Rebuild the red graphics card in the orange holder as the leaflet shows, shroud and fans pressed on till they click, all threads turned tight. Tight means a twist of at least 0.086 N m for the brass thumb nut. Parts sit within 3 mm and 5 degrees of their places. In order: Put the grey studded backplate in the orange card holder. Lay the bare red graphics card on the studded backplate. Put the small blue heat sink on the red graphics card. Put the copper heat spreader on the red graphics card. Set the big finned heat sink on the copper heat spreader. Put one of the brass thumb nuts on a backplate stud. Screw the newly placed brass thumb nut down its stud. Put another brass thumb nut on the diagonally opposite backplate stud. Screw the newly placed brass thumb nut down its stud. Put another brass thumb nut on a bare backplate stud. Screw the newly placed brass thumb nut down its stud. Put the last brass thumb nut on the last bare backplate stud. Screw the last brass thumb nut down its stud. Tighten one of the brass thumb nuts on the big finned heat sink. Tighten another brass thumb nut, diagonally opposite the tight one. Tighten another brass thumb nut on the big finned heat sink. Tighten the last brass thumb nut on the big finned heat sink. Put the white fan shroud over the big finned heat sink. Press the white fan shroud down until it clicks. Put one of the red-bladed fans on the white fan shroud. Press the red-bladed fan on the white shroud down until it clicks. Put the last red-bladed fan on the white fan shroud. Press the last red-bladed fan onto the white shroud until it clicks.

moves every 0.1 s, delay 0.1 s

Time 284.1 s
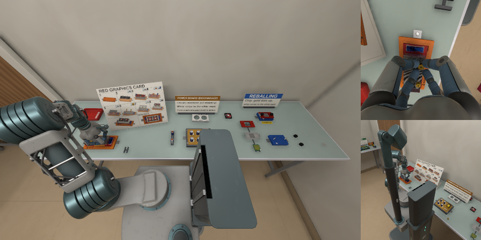C552 R372672342500600500448500415019t500481658i518500657m500519657r481500657e405561296 E410552

R500501499500439500500
R500501500501440500500
R500501500500453500500
R500500500500475500500
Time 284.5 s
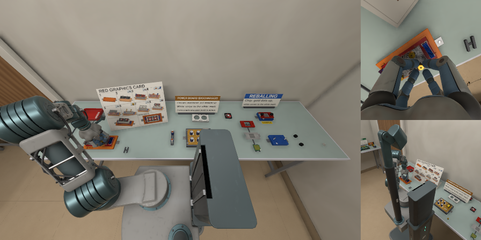C552 R372672341500600500530500405019t500481658i518500657m500519657r481500657e405561297 E410552

hold
hold
hold
R500500500500502500500t500502499i498500499m500498499r502500499
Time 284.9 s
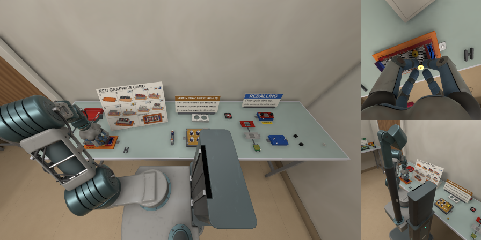C552 R372672342500600500542500409019t500481658i518500657m500519657r481500657e405560297 E410552

R500500500500503500500t500505498i494500497m500493497r507500497
R500500500500503500500t500501499i499500499m500498499r501500499
R500500500500506500500t500503499i496500498m500495498r504500498
R500500500500519500500t500503498i494500497m500494497r506500497
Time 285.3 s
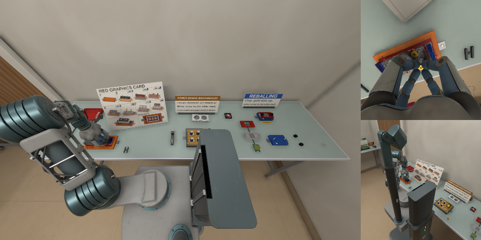C552 R372672342500600500539500408013t500484656i515500656m500516656r484500656e405560297 E410552

R500500500500534500500
R500500500500547500500t500501499i497500499m500497498r503500499
R500501500500555500500i499500500m500498499
R500501500500558500500
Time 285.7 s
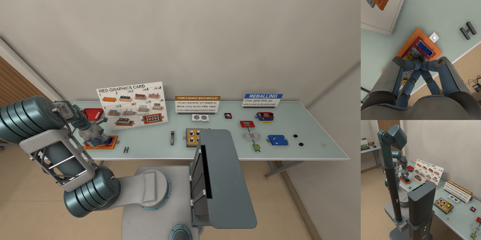C552 R372672341500600500486500401007t500486655i512500654m500513654r488500654e405561297 E410552

R500501500500559500500
R500501500500559500500
R500501500500559500500e500504496
R500501500500559500500
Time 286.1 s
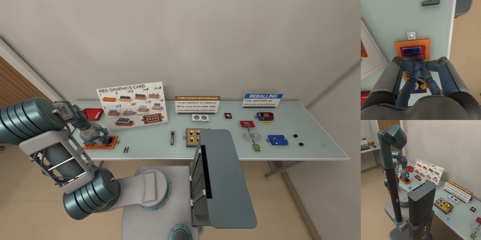C552 R372672341500600500417500445008t500486655i512500654m500513654r488500654e405561296 E410552

R500501500500560500500
R500501500500560500500
R500501500500559500500
R500500500500559500500
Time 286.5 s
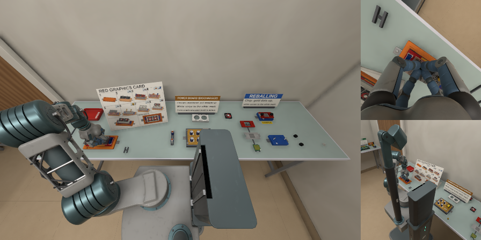C552 R372672341500600500404500527007t500486655i512500654m500512654r488500654e405562295 E410552

R500500500500559500500
R500501500500559500500
R500501500500559501500
R501501500500559501500
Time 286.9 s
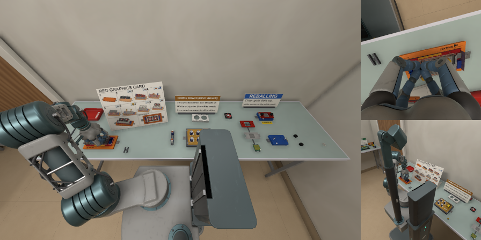C552 R372672341500600500457500590007t500486655i512500654m500513654r488500654e405563295 E410552

R501500500500559500500e500504498
R500500500500559500500
R500501500500555500500
R500501501500536500500
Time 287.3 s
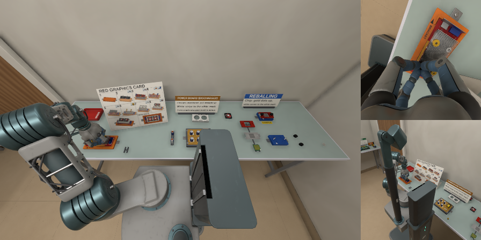C552 R372672341500600500539500592007t500486655i512500654m500512654r488500654e405564294 E410552

hold
Rm500499500
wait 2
Rt500500501i501500500m500499500r499500500
Rt500496501i505500501m500504501r495500501
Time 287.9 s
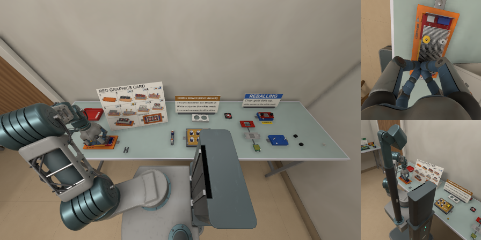C552 R372672342500600500558500582007t500486655i512500654m500512655r488500654e405564294 E410552

Rt500492502i510500503m500509502r491500503
Rt500491502i510500503m500511503r490500503
Rm500508502
Ri504500501
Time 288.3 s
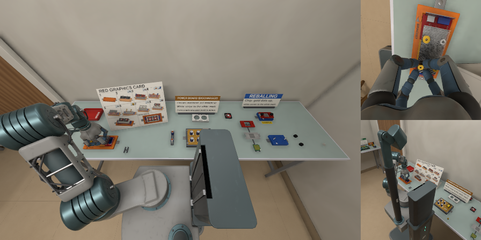C552 R372673341500600500557500582024t500478657i521500657m500521657r479500657e405564294 E410552

hold
hold
R500496500
R500491500
R500488500
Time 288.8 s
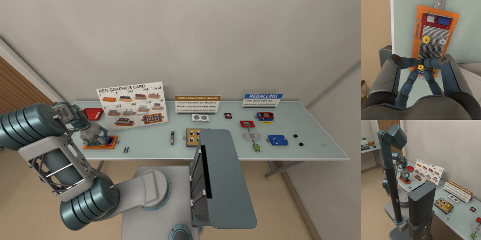C552 R372672341500600500557500582028t500477657i523500657m500523658r477500657e405564294 E410552

R500487499
R500490500
hold
hold
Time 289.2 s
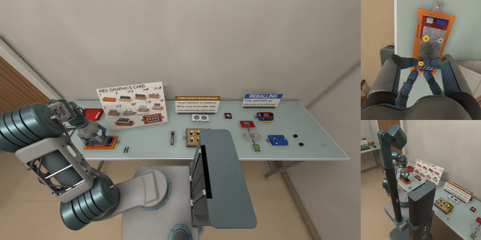C552 R372667341500600500557500582028t500477657i523500657m500523658r477500657e406562292 E410552

hold
hold
R500492500
R503485500501501502500
R515484499508500510500
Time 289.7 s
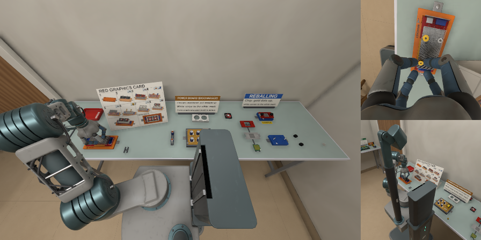C552 R372666341500600500557500582028t500477657i523500657m500523658r477500657e406562291 E410552

R529489498516500518500
R537493497521500524500
R537498497521500524500
R528500498517500519500
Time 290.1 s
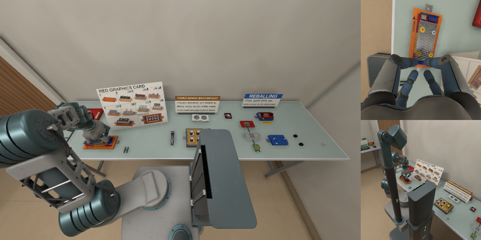C552 R381661342478596519558497581028t500477657i523500657m500523658r477500657e420554279 E410552

R519501499511500513500
R509501500506500506500
hold
hold
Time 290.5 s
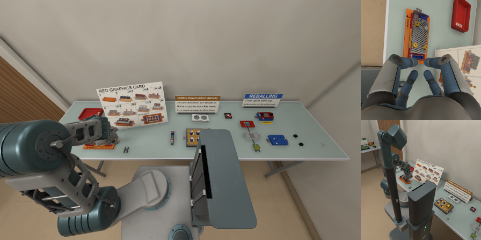C552 R390661341460584536559494581028t500477657i523500657m500523658r477500657e429552273 E410552

hold
B497500500
B488500500
B475500500
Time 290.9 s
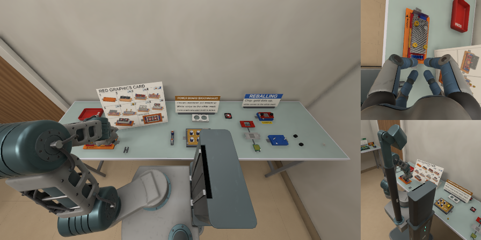C552 R390661341460584536559494581028t500477657i523500657m500523658r477500657e429552273 E410552

B462500500
B452500500
B445500500
R501499500 B440500500
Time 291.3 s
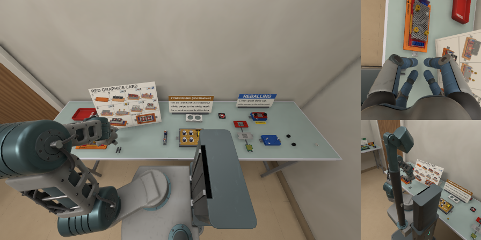C552 R390661341460584536559494581028t500477657i523500657m500523658r477500657e429552273 E410552

B438500500
B438500500
B442500500
B449500500
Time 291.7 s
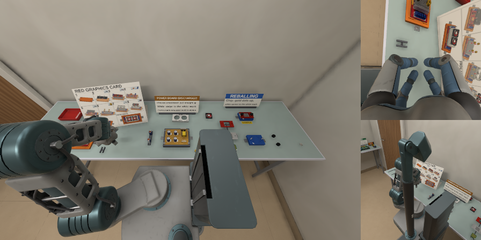C552 R390661341460584536559494581028t500477657i523500657m500523658r477500657e429552273 E410552

B458500500
B470500500
B482500500
hold
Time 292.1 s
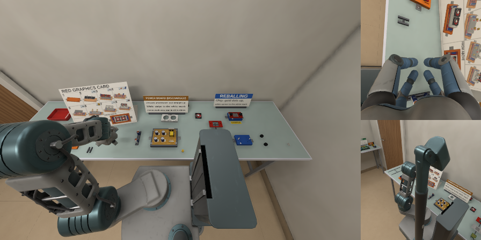C552 R389660341460584536559494581028t500477657i523500657m500523658r477500657e428552273 E410552

hold
hold
hold
hold
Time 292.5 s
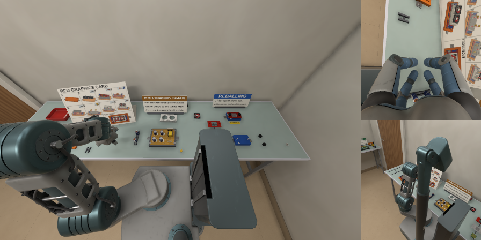C552 R390661341460584536559494581028t500477657i523500657m500523658r477500657e429552273 E410552

hold
R509499502500499498500
R521497504500498495500
R535495508501496491500
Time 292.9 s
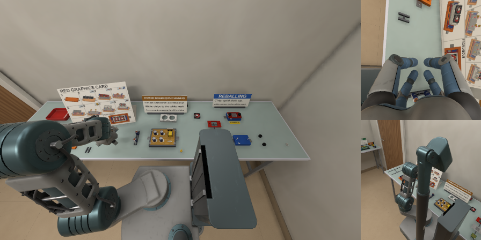C552 R391661342460585536558493581028t500477657i523500657m500523658r477500657e429552273 E410552

R546494511501495489500
R554493513500495487500
R557493512499494486500
R557492513500494486500
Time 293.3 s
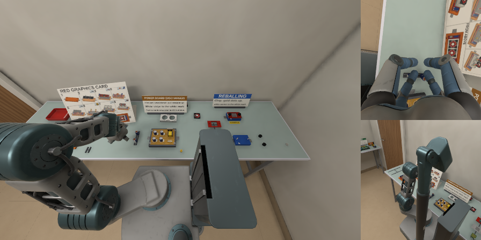C552 R409658346471589534551484584028t500477657i523500657m500523658r477500657e431551272 E410552

R557493512500494487500
R557494512500494488500e500498511
R558495510500493488500e499498515
R556502502496492489500e501499519
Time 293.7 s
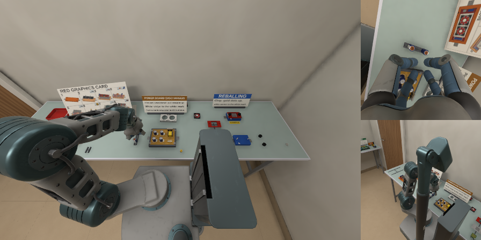C552 R433655351485593532539476589028t500477657i523500657m500523658r477500657e432550274 E410552

R555509492492492490500e504500523
R554514485490492491500e507501526
R552518482489492492500e511501529
R551519479490492494500e516503529
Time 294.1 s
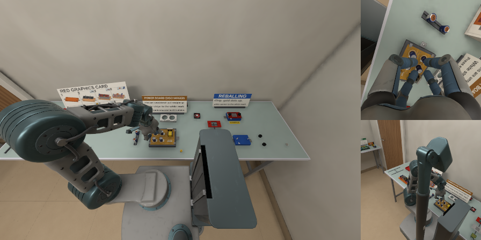C552 R457658348495597523525479594028t500477657i523500657m500523658r477500657e434550283 E410552

R551519479491492496500e521504529
R552520479492492497500e526505530
R552520479493491498500e530505532
R550518480494491498500e532505530
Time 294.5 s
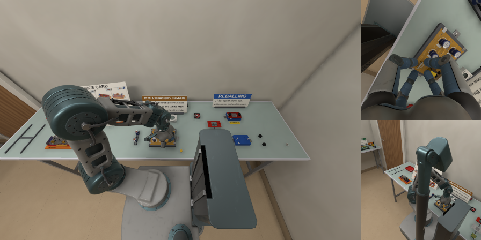C552 R479666339499600510513491599028t500477657i523500657m500523658r477500657e443552296 E410552

R546517481494492499500e534506526
R535513485495494499500e527506518
R523508491497496499500e518505510
R511504496
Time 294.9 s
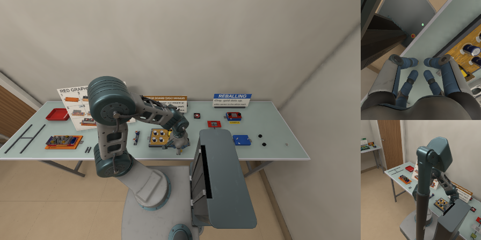C552 R497673331499600501502499600028t500477657i523500657m500523658r477500657e456554306 E410552

R503501498
hold
hold
hold
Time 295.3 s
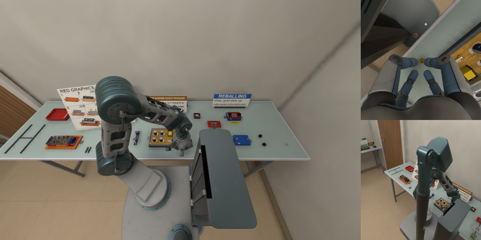C552 R500674330500600500500500600028t500477657i523500657m500523658r477500657e458555307 E410552

hold
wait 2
R500506501
R499512501
R499517501
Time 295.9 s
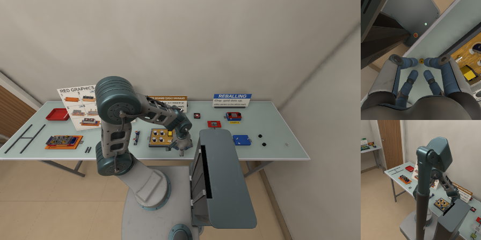C552 R500675330500600500500500600028t500477657i523500657m500523658r477500657e459555308 E410552

R499519501
R500516501
R500511500
R500506500
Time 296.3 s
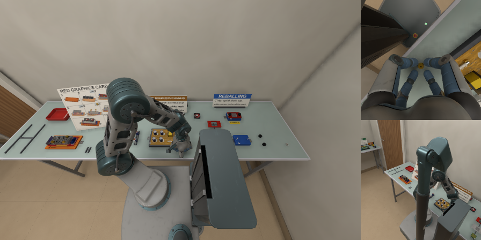C552 R500682330500600500500500600028t500477657i523500657m500523658r477500657e463558311 E410552

hold
hold
R500501500t500505500i495500500m500495500r505500500
R500500500
Rt500505500i495500500m500495500
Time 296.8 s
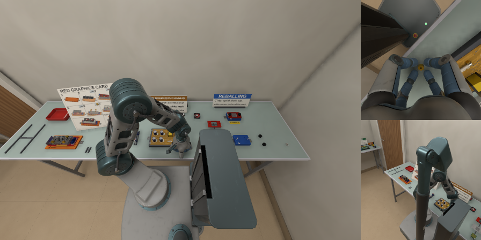C552 R500683330500600500500500600027t500477657i523500657m500523658r477500657e464558311 E410552

Rt500505500i495500500m500495500r505500500
Rt500505500i495500500m500495500r505500500
Rt500505500i495500500m500495500r505500500
Rt500505500i495500500m500495500r505500500
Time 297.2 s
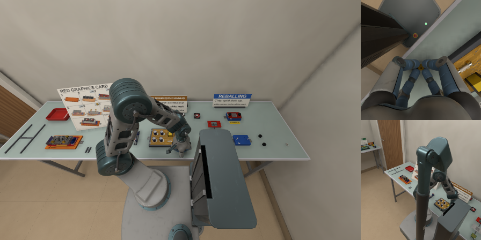C552 R500683330500600500500500600014t500484658i516500658m500517658r484500657e464558311 E410552

Rt500502498i497500498m500497498r503500498
Rt500503498i495500497m500495497r505500497
hold
hold
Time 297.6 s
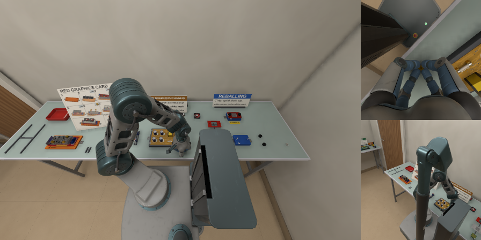C552 R500683330500600500500500600011t500485657i515500658m500515658r485500658e464558311 E410552

Rr504500498
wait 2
R500497500
R500493500
R500487500
R500481500
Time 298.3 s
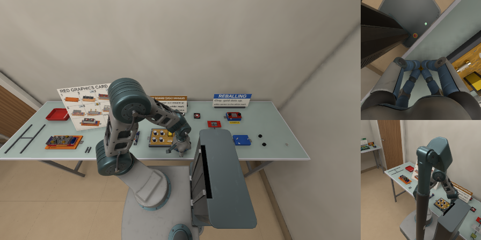C552 R500682330500600500500500600011t500485657i515500657m500515658r485500657e463558310 E410552

R500474500
R500470500499500500500
R500474500
R500482500
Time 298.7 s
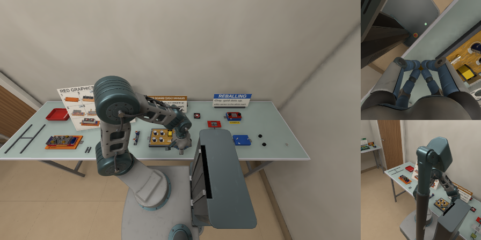C552 R500672330500600500500500600011t500485657i515500657m500515657r485500657e456554307 E410552

R500491500
hold
hold
hold
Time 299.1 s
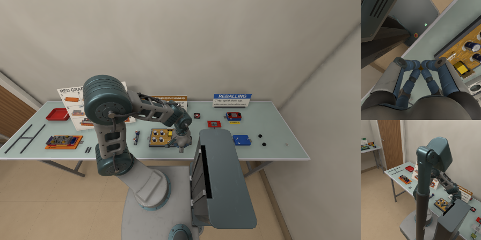C552 R500667330500600499500501600011t500485657i515500657m500515658r485500657e453553305 E410552

B503500500
B512500500
B525500500
B537500500
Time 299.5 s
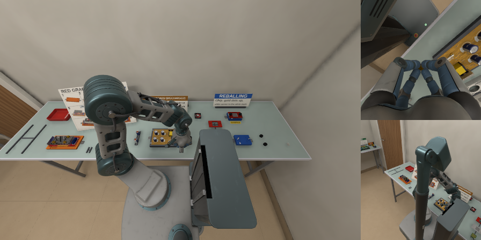C552 R499667330500600499500501600011t500485657i515500657m500515658r485500657e454553305 E410552

B548500500
B556500500
B561500500
B562500500
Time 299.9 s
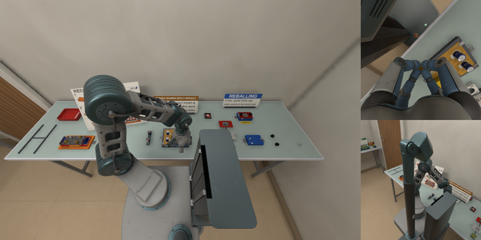C552 R500667330500600499500501600011t500485657i515500657m500515657r485500657e457553305 E410552

B562500500
B558500500
B552500501
B543500501
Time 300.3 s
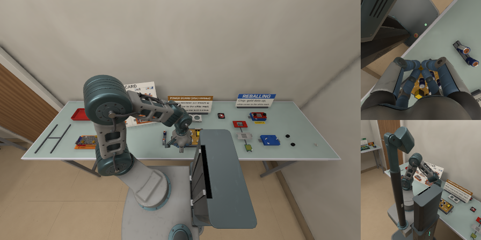C552 R500667330500600499500501600011t500485657i515500657m500515658r485500657e457553305 E410552

B532500500
B519500500
hold
hold
